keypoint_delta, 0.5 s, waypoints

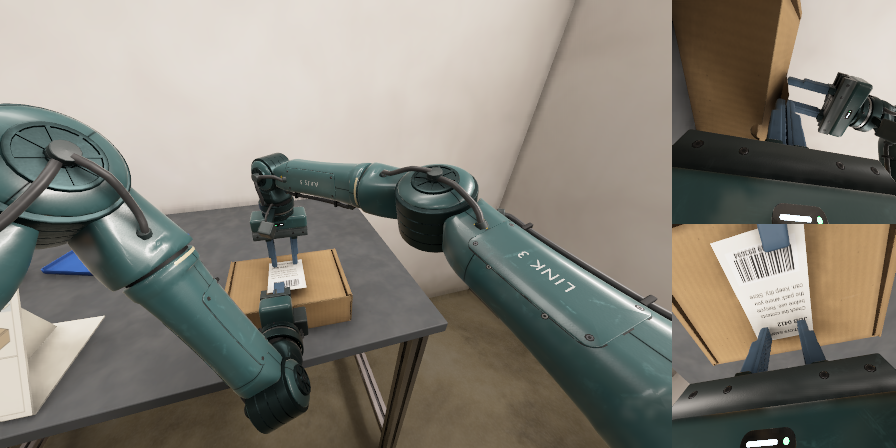R -118 357 451, 0 100 0, -98 1 -22, 35. L -111 358 356, -20 16 97, -3 -99 15, 0. Base. Head -11 30. Camera 452, 0 50 86, 100 0 0

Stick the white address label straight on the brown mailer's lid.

R500511500 L500500500 B500500500 E501500
